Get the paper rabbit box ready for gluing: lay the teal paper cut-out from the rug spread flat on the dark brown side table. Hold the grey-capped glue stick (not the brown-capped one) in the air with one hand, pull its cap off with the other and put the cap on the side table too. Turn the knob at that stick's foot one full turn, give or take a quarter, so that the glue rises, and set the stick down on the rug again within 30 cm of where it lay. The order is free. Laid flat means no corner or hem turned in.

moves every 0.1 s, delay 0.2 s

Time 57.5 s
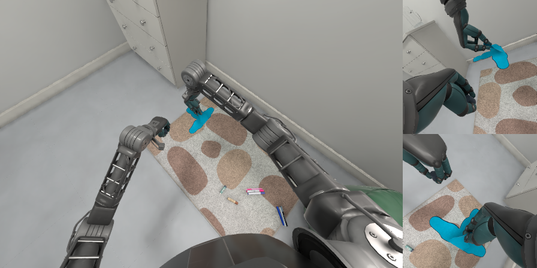C569 R496647338547582467433558547000t514538625i524547625m506549626r490541559e562611292 L455655313499600502475502403012t514468624i523441625m506439625r490457556e410635213 E485569

hold
hold
hold
R501500500 B500500499
B500500495
Lt501491497 B500501490
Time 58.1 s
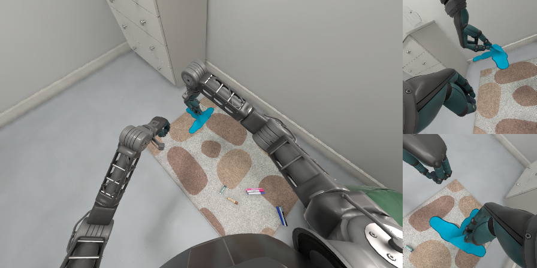C569 R496647338547582467433557547000t514538625i524547625m506549626r490541559e562611292 L455655313499600502475502403012t514468624i523441625m506439625r490457556e410635213 E485569

B500501486
B499501481
B499501476
B499501472
B499502467
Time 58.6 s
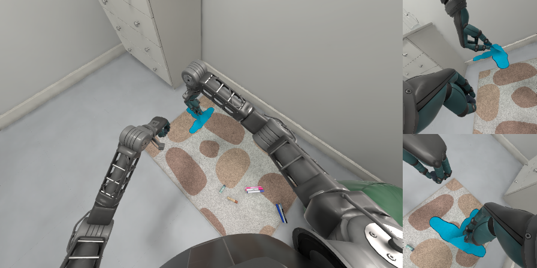C569 R496647338547582467433557547000t514538625i524547625m506549626r490541559e562611292 L455655313499600502475502403012t514468624i523441625m506439625r490457556e410635212 E485569

B499502463
B498502458
B498503454
B497504450
B497503447
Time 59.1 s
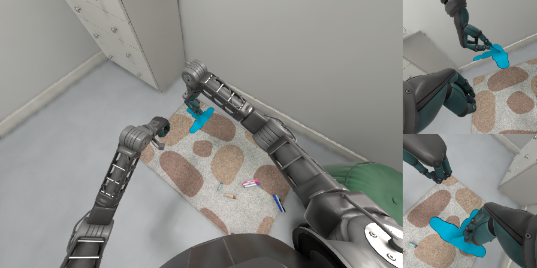C569 R496647338547582467433557547000t514538625i524547625m506549626r490541559e562611292 L455655313499600502475502403012t514468624i523441625m506439625r490457556e410635212 E485569

B496504443
B496504439
R500500500 B495504435
B494505432
B493505429
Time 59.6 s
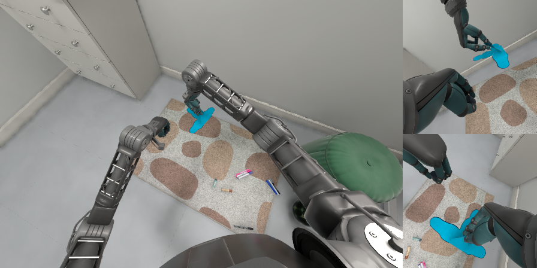C569 R496647338547582467433557547000t515538625i524547625m506549626r490541559e564611290 L455655313499600502475502403012t514468624i523441625m506439625r490457556e410635215 E485569

B492505426
B492505424
B491505421
B489504419
R500500500500500499500 B488504417
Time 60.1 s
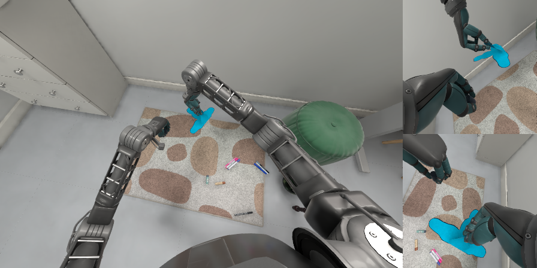C569 R496647338547582467433557547000t515538625i524547625m506549626r490541559e562611292 L455655313499600502475501403012t514468624i523441625m506439625r490457556e410635213 E485569

B488504416
B487503414
B486502413
B486501412
B486500411
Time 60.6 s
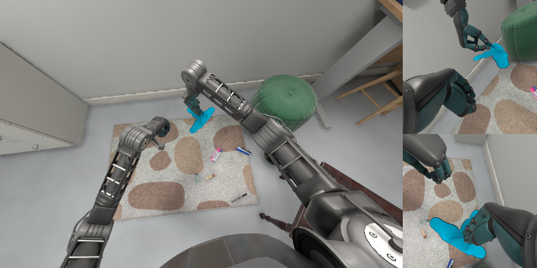C569 R496647338547582467433558547000t515538625i524547625m506549626r490541559e562611292 L455655313499600502475501403012t514468624i523441625m506439625r490457556e410635213 E485569

B486500410
B485499410
B485497411
B486496412
B486496412
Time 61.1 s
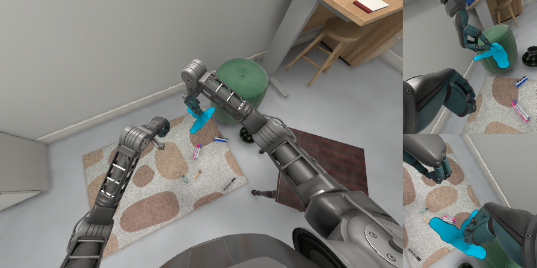C569 R496647338547582467433558547000t515538625i524547625m506549626r490541559e562611292 L455655313499600502475501403012t514468624i523441625m506439625r490457556e410635213 E485569

Lt502491498m500506497 B487495412
R499500499 B488494413
B488494415
B489494417
B490493418
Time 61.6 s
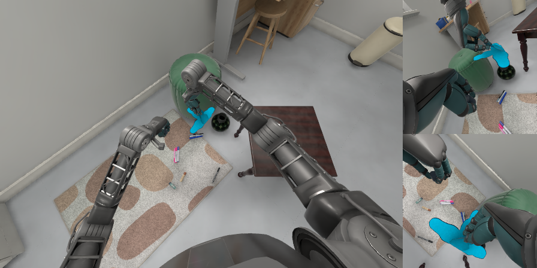C569 R496647338547582467433558547000t515538625i524548625m506549626r490541559e562611292 L455655313499600502475501403012t515468624i523441625m506440625r490457556e410635213 E485569

B491493420
B492493423
B494493426
B495493428
B495493431
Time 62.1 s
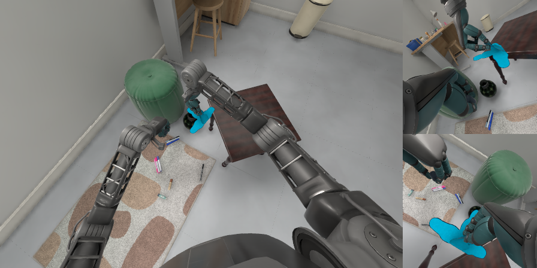C569 R496647338547582467433558547000t515538625i524548625m506549626r490541559e562611292 L455655313499600502475501403012t516468624i523441625m506440625r490457556e410635213 E485569

Lt499491497m500504498 B495494434
B496494438
B497495441
B498495445
B498496449
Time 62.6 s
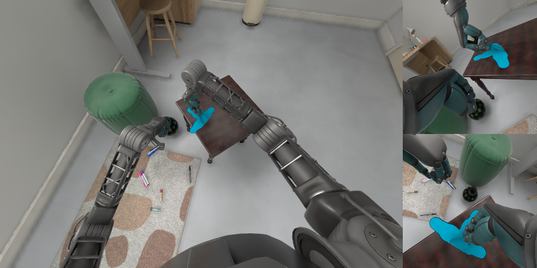C569 R496647338547582467433558547000t515538625i524548625m506549626r490541559e562611292 L455655313499600502475501403013t515468624i523441625m506439625r490457556e410635213 E485569

B498496453
B499496457
B499497461
B499498465
B500498470
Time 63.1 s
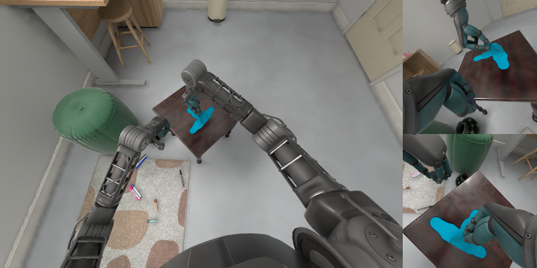C569 R496647338547582467433558547000t515538625i524548625m506549626r490541559e562611292 L455655313499600502475501403012t514468624i523441625m506439625r490457556e410635213 E485569

B500498475
B500499479
Lt501491498m500506498 B500499484
B500499489
B499500494
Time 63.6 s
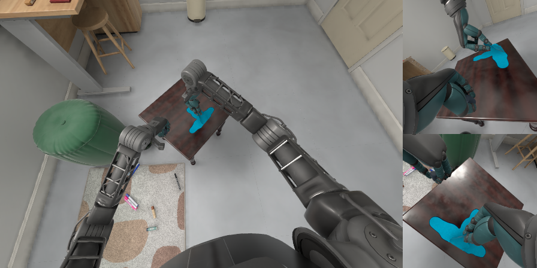C569 R496647338547582467433558547000t515538625i524548625m506549626r490541559e562611292 L455655313499600502475502403012t514468624i523441625m506439625r490457556e410635213 E485569

hold
hold
hold
hold
hold
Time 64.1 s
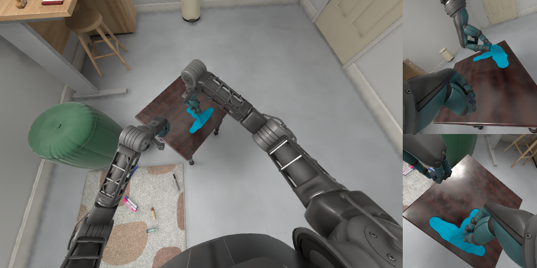C569 R496647338547582467433558547000t515538625i524548625m506549626r490541559e562611292 L455655313499600502475502403013t514468624i523441625m506439625r490457556e410635213 E485569

hold
hold
hold
hold
hold
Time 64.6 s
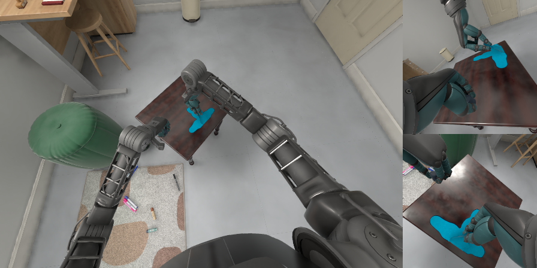C569 R496647338547582467433558547000t515538625i524548625m506549626r490541559e562611292 L455655313499600502475502403013t514468624i523441625m506439625r490457556e410635213 E485569

hold
hold
hold
hold
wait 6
R503506500500500497500e501496503 L496504505
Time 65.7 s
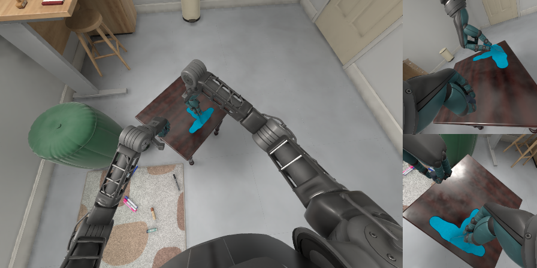C569 R496647338547582467433558547000t515538625i524548625m506549626r490541559e562611292 L455655313499600502475502403013t514468624i523441625m506439625r490457556e410635213 E485569

R506513502499501494500e501492505 L491509511499500500500
R510522505498501490500e497491505 L487513518
R512529507498501487500e492489506 L484516523499500500500
R512530506498501487500e489491504 L483518524498500500500
R510527504499501490500 L482518524
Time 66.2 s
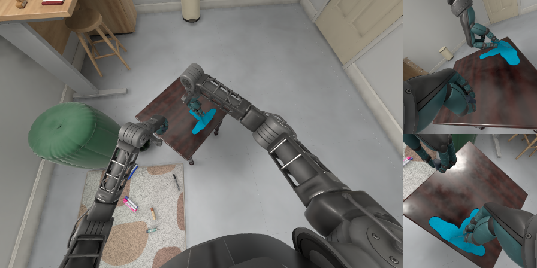C569 R500654339556575465440566546000t515538625i524548625m506549626r490541559e562608294 L451660318499600501475501403013t514468624i523441625m506439625r490457556e410634214 E485569

R507521502500500494500 L483518523499500500500
R503517501500500497500 L483517523499500500500
R501513501 L485516521499500499500
R500511500 L487515518499499500500
R500506500 L492513511t502491498i499505499m500505498
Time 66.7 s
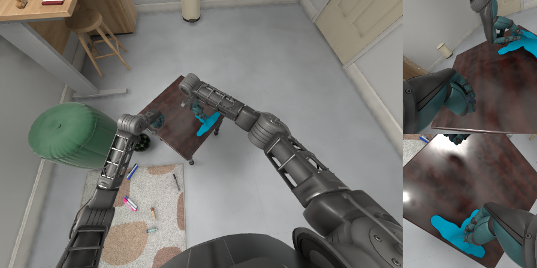C569 R504665340565566463450574546000t515538625i524548625m506549626r490541559e556607294 L442669331500600497475497403013t514468624i523441625m506439625r490457556e411632222 E485569

L497511504500500500500
L499510501
L499509500
hold
L500503499t501493498i500503499m500503499
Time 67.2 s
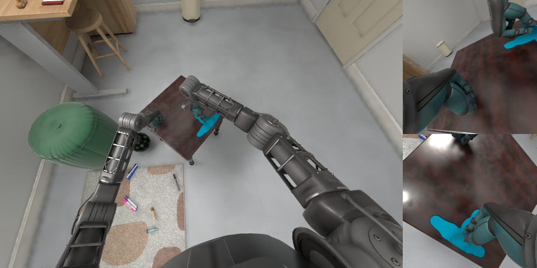C569 R504668340565567463450574546000t515538625i524548625m506549626r490541559e556607293 L439676335500600496475497403012t515468625i523442626m506439625r490457556e413631226 E485569

Lt500497500i500501500m500501500
Lt500501500i500499500m500499500
Lt500503500i499496500m500497500
Lt500505500i500494500m500495500
Lt500513499i501483499m500486500r500502504
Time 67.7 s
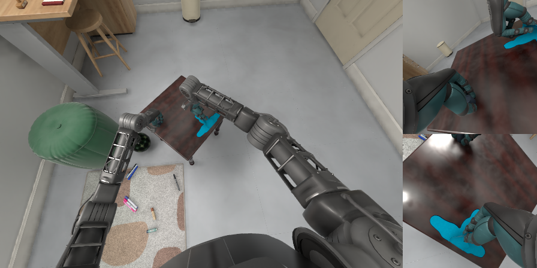C569 R504668341565567463450574546000t515538625i524548625m506549626r490541559e556607293 L439676335500600497475497403014t515469625i524442626m506439625r490457556e413631226 E485569

Lt500515499i500482499m500488500r500501505
Lt500513499i500484499m500494500r500501505
L500502499t500504500i499491500m500497501r500501506
R500500500 Lt500497500i500496500r500501505
Lt500495501i500503501m501498502
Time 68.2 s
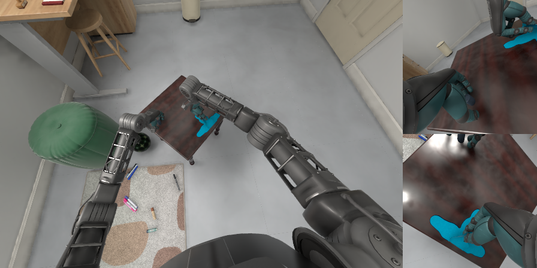C569 R504668340565567463450574546000t515538625i524548625m506549626r490541559e556607293 L439676335500600497475497403045t515484624i523421624m506427624r490459561e413631226 E485569

Li501505501
Lt500499500i500500501r500500501
Lt500495499i500502500m500501500r500500499
Lt501491498i500504499m499503499r500500497
hold
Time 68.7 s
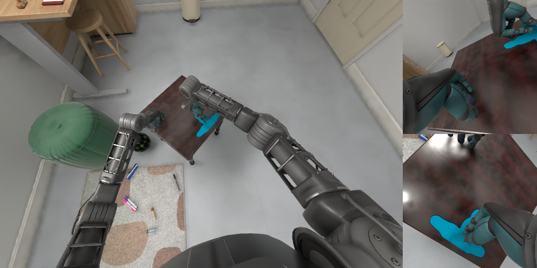C569 R504668340565567463450574546000t515538625i524548625m506549626r490541559e556607293 L439676335500600497475497403040t515480624i524422625m507427625r490460566e413631226 E485569

Li500503500r500500497
Lt499507502i500502501m500497501r500500503
Lt499508502i500503501
hold
L499501498r500500501
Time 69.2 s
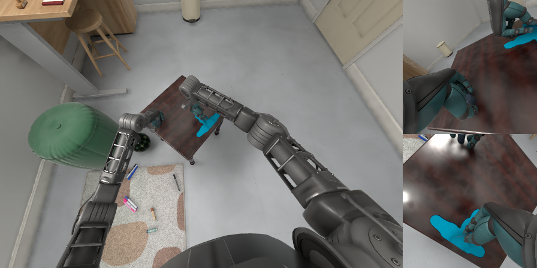C569 R504668341565567463450574546000t515538625i524548625m506549626r490541559e556607293 L439676335500600497475497403034t515476624i524425625m506428625r490460564e413631226 E485569

L499494497i499503500
L499485497
L500472499i499500500
L503465500500502499500i500499500
L512469498503507495500
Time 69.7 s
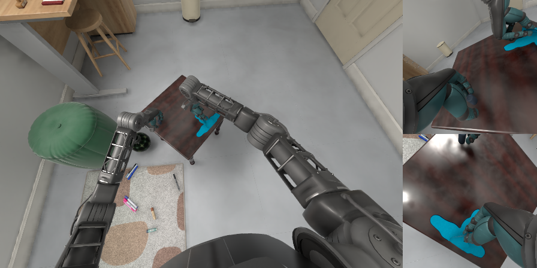C569 R504668340565567463450574546000t515538625i524548625m506549626r490541559e556607294 L439672334500600497475497403037t515479625i523428626m506427625r490460566e412631226 E485569

L523479493507512490500
L533488489509518486500
L540491487511521483500
L541492489512522481500
L541492491512522481500
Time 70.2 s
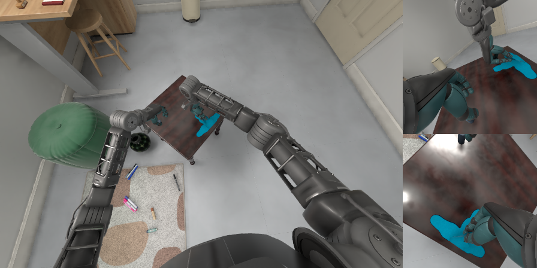C569 R504668340565567463450574546000t515538625i524548625m506549626r490541559e556607294 L450659332516599505457512411037t515479625i523427626m506427625r490460566e410631224 E485569

L536493492511520484500
L530495493509517487500
L521497495506512490500
L513498497504507494500
L506499498502503497500
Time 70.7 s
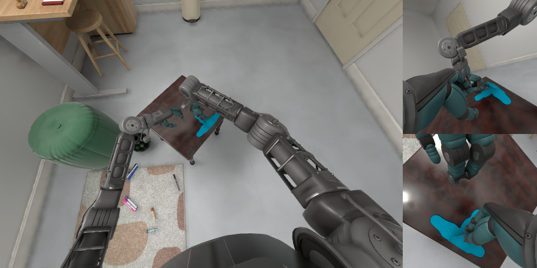C569 R504668340565567463450574546000t515538625i524548625m506549626r490541559e556607293 L469656328545589512438541433037t515479625i523427626m506427625r490460566e415635221 E485569

hold
L500500500
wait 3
L501500500
L502501499
hold
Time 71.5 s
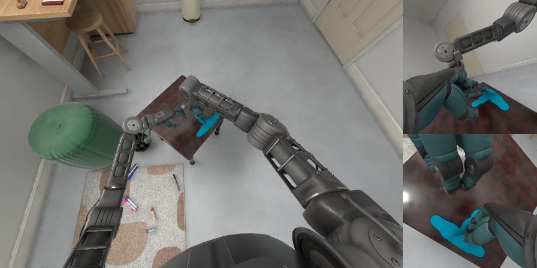C569 R504668340565567463450574546000t515538625i524548625m506549625r490541559e556607293 L473655327551585512436547439037t515479625i523427626m506427625r490460566e417635222 E485569

hold
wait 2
Lt504498500i501495500m500499500
Lt528486498i501482500m500486503r500501507
Lt548464486i503454490m500460501r499492533
Lt546446469i502445479m499443492r495450553
